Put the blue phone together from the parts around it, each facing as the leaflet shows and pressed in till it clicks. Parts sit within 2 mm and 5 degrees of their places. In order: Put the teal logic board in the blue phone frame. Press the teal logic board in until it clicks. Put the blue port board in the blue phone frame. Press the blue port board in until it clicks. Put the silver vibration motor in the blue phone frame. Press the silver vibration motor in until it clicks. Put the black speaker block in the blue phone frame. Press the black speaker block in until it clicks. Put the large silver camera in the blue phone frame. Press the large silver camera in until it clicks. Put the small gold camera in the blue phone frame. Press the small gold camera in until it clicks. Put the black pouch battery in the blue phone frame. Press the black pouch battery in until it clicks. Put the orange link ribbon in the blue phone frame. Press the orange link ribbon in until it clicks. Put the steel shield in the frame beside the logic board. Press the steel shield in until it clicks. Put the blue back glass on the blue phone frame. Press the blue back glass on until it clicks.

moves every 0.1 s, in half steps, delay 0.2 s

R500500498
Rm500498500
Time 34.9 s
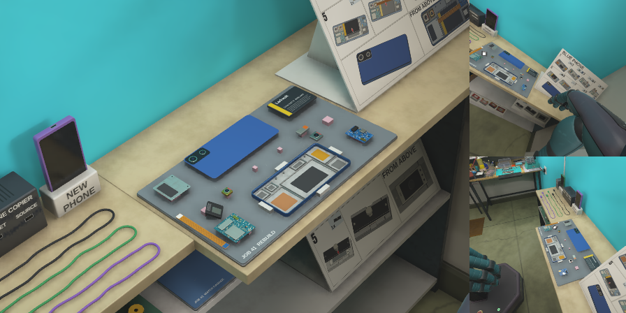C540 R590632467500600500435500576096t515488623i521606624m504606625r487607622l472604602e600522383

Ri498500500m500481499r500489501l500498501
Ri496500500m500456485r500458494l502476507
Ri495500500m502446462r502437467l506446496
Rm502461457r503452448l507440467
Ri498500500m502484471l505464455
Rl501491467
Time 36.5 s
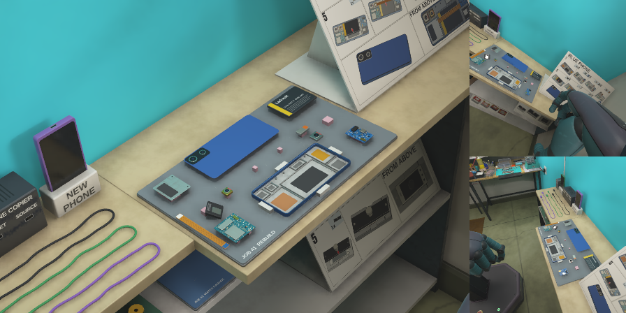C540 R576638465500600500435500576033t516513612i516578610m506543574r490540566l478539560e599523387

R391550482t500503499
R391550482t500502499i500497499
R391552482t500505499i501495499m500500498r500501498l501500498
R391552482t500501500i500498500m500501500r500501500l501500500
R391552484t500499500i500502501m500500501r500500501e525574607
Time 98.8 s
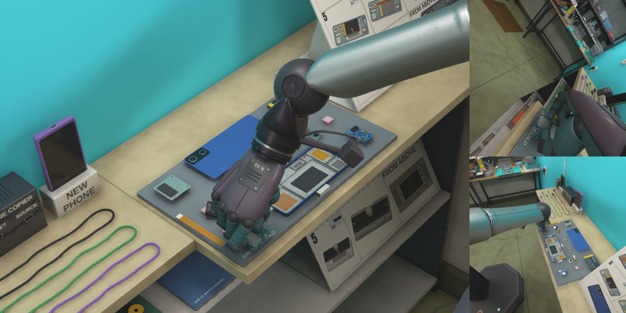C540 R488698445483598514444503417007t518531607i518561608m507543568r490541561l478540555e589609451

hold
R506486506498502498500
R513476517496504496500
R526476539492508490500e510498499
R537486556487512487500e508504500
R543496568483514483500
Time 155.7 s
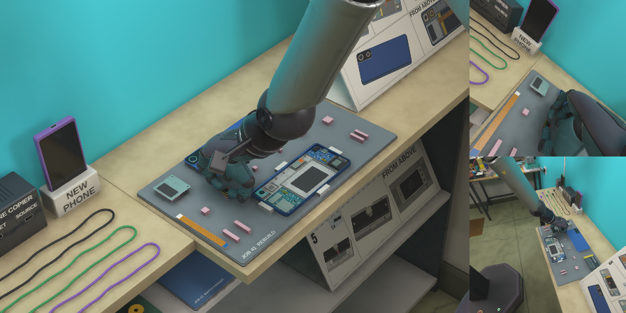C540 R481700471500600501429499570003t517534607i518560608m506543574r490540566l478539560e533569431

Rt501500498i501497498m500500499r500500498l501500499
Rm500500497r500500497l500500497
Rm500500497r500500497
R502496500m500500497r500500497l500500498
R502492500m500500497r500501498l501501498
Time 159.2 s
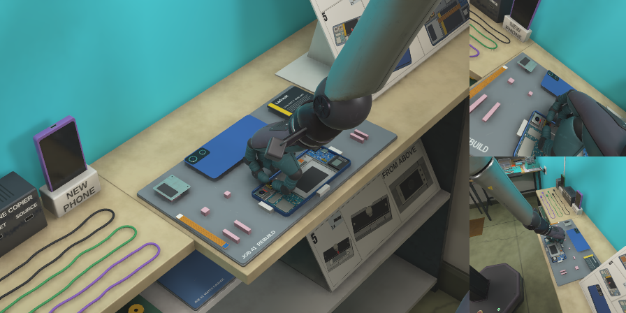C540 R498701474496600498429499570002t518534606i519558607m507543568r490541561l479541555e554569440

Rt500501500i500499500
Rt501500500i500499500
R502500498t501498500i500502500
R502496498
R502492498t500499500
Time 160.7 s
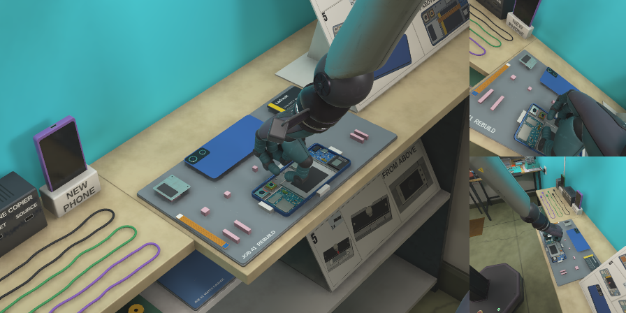C540 R506694470510599489430515570004t517533606i518561608m507543574r490540566l478539559e551559434

hold
hold
hold
R496504492t499488500i499512499
R491508486500500502500t497480506i497523507
R491510488t496480509i498518507
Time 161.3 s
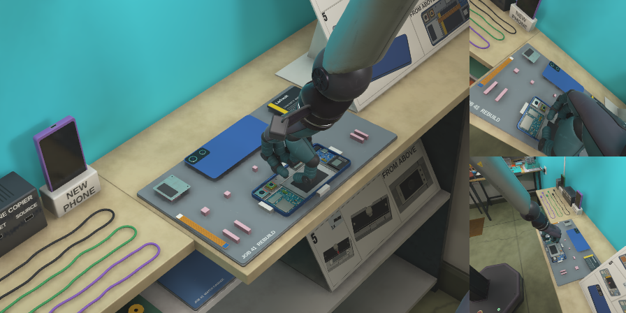C540 R506694470512599488430517569005t517532606i518561608m507543574r490540566l478539559e549559433

R496508494i498511506
R500508498i500504502
R500508498i500502501
R502508498t501499500
R500510498t502499500
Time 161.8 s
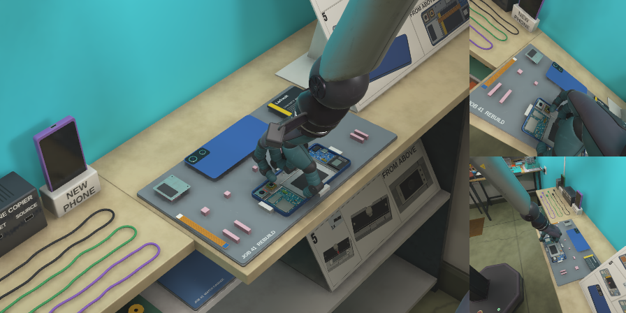C540 R505696468512599488430517569039t513510615i515584616m507543574r490540566l478539559e548560433

R502512498
R502516498
R504520498
R504522496i500503502
Ri499504503
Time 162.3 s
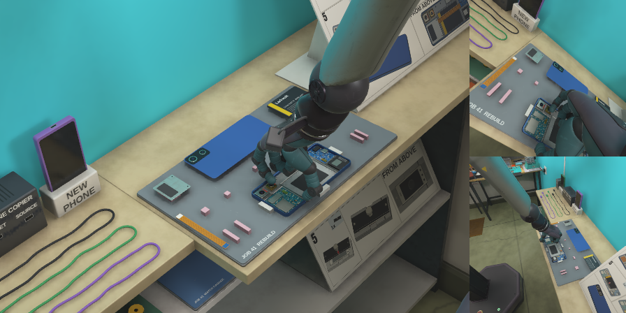C540 R504698468511599489430515570038t515509615i515581614m507543574r490540566l478539559e547562434

Ri499506504
R508508492i499508504
R508498492i499509504
R506488494i499510504
R504480496
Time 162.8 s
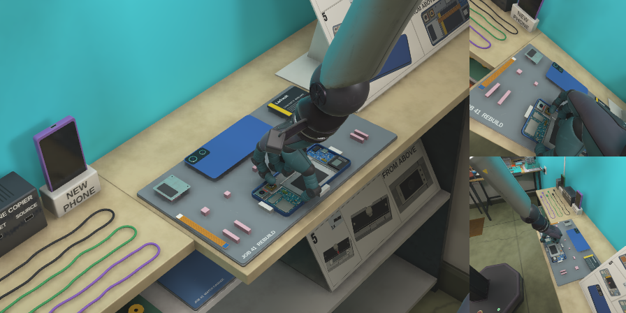C540 R504697468510599490430514570039t515509615i515582616m507543574r490540566l478539559e548562434

R502482498i500508501
Ri501500499
R504494498i501496498
Ri500495498
hold
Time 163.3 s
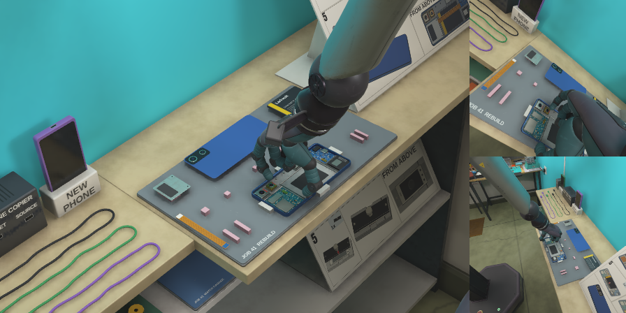C540 R505695468512599488430517569042t515509615i515588617m507543574r490540566l478539559e548559432

R502498502t500503496i500495495
R503500518t500503500i500496500
R506500540502500502500t500504499i500497500m500500498r500500498l501500498
R509500566504500504500t500501500i500499500m500501500r500500501l501500500
R510498586506498506500t500502499i501498498m500500499r500500499l500500499
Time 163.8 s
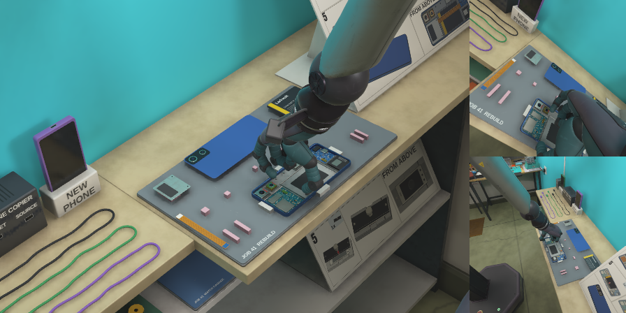C540 R505695471512599488430516569035t515512614i515581615m507543574r490540565l479539559e549560434

R511498602506498508500m500500498r500500498l500500498
R514498611508498508500i500499499m500500497r500500497
R514498617508500508500m500500497r500500497l500501498
R512498620508500510500t500499500i500501500m500500503r500500503l500500503
R512498618508500510500t500500499i500500499m500500502r500500502l500500502
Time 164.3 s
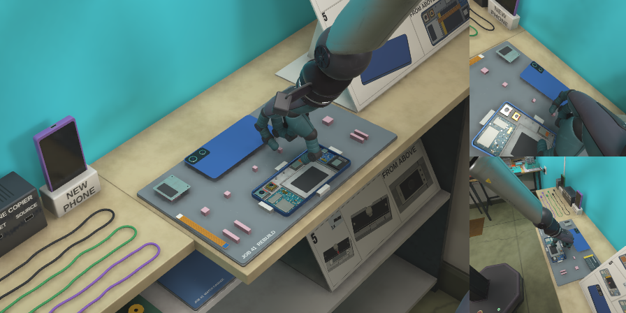C540 R507695494507600493428510569033t515514613i515579613m507544570r490540562l479540556e562569443

R514498613508498508500t500499498i500502499m500500503r500500502l500499503
R511498604508498508500r500500501
R511500590
R507510568504500506500
R504518548504500504500
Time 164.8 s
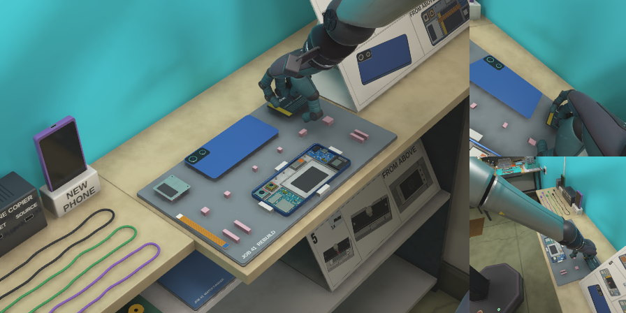C540 R508695517502600498427503569034t515513611i515581612m507543574r490540565l478539560e572586449

R503518526
hold
hold
hold
hold
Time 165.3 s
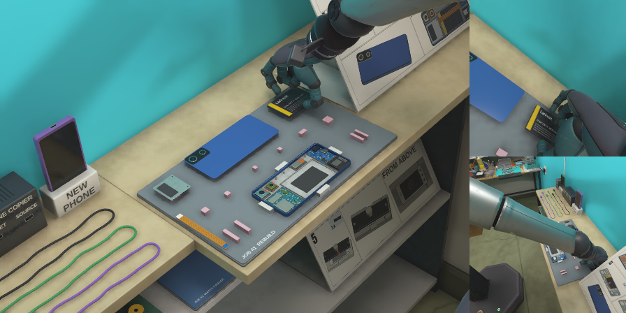C540 R509698526500600500427500569035t515513611i515581612m507543574r490540566l478539560e573594451

R494502498502502500500
R490504501502502502500
R490508499
R496510498
R500510498
R500506498
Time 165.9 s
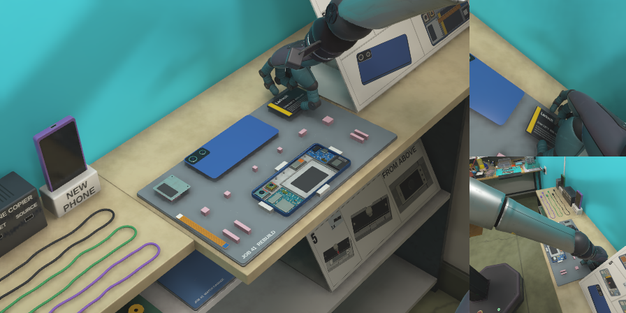C540 R508699526499600501428499569035t515513611i515581612m507543574r490540566l478539560e572595451

hold
R500500498
hold
hold
hold
Rt501504495i501495495
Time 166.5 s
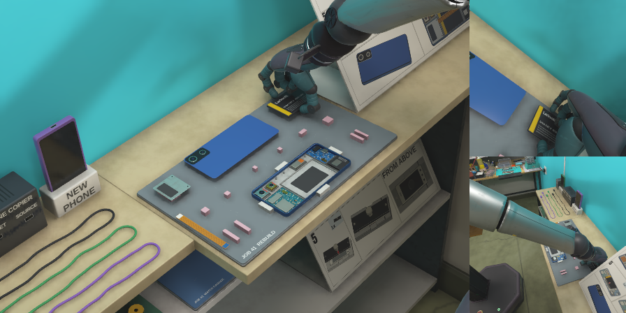C540 R508700526499600501428499569035t515513611i515581612m507543574r490540566l478539560e572596451

hold
Rt501504497
Rt499500503i499500502l501500499
Rm500500497r500500498l501501498
R500496498t499502500i500498499r500500497l501500497
R502494498t500503498m500500497
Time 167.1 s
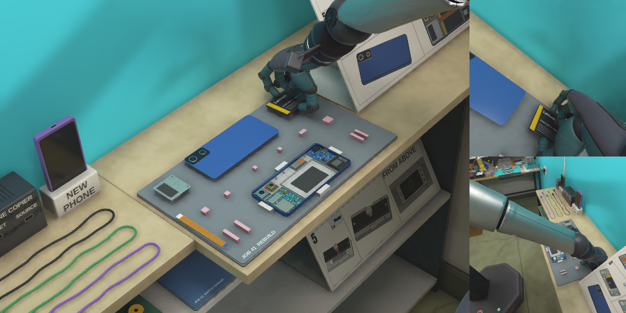C540 R508700526499600501428499569031t515515610i516578609m507543572r490540564l479539558e572596451

R502488498m500500497r500501498l500500498
R500484498r499501498
R500488496l500501499
Rl500501499
hold
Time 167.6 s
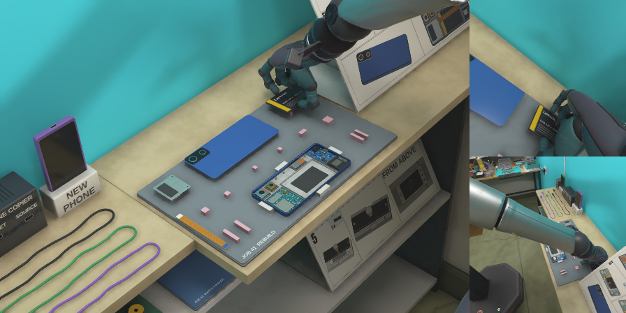C540 R508698526499600501428499569030t516516608i516578608m507543569r490541561l479540556e572594451

hold
R501494482
R502492464
R505492438
R508496419500500498500
R509498399
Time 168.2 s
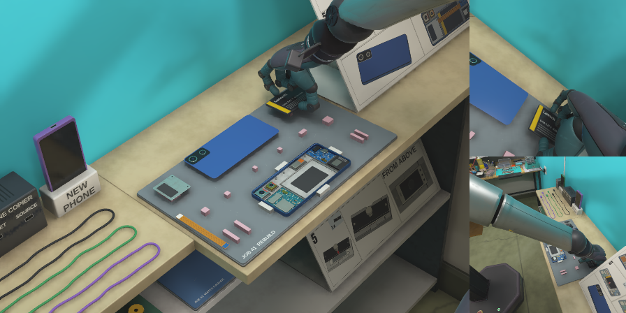C540 R508697519499600501428499569030t515516608i516578608m507543569r490541561l479540555e573589450

R510498387
R510498381
R510498381
R508500389500500498500
R509500401
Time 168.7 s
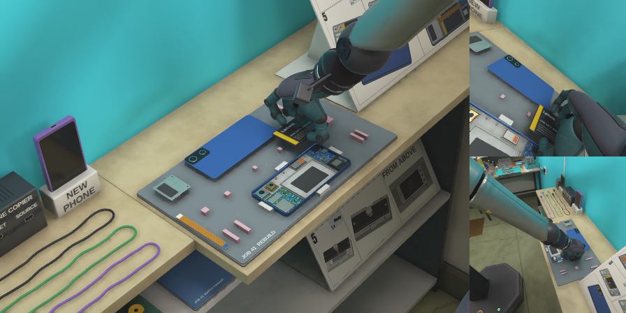C540 R510697494500600501428499569030t515516608i516578608m507543569r490541561l479540555e571574446

R508500415
R508500429
R505508450
R502514468
R501514484
